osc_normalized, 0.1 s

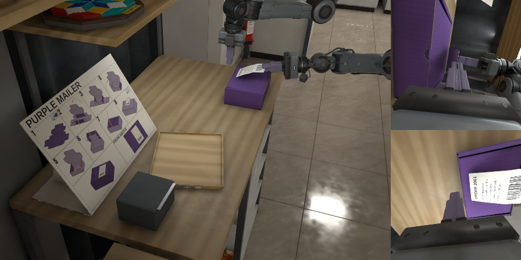R 547 -121 128, 3 -1 -100, -93 35 -3, 0. L 413 -74 118, 99 -10 -13, 13 -5 99, 1. Base. Camera 757 1249 771, -5 -81 -58, -100 5 1

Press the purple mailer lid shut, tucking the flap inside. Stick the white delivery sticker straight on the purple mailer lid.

[-0.078, 0.027, -0.037, 0.000, 0.000, 0.000, 1.00, -0.004, 0.001, -0.034, 0.000, 0.000, 0.000, 0.89, 0.000, 0.000, 0.000]
